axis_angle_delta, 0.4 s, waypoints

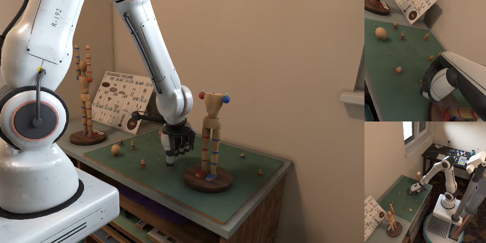R 498 -8 29, 0 0 -100, 87 50 0, 0, tips 25 56 155, 26 77 157, 9 61 105, -14 57 94, -31 56 85. Base. Camera -158 -517 435, 78 56 -29, 59 -81 4

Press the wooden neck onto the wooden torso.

position: 0.0 0.0 1.2; thumb: 0.1 0.6 -0.4; index: 0.1 -0.7 -0.4; middle: 0.0 -0.1 -0.5; ring: 0.0 0.0 -0.4; little: 0.1 0.1 -0.4
base: 0.0 0.0 0.0
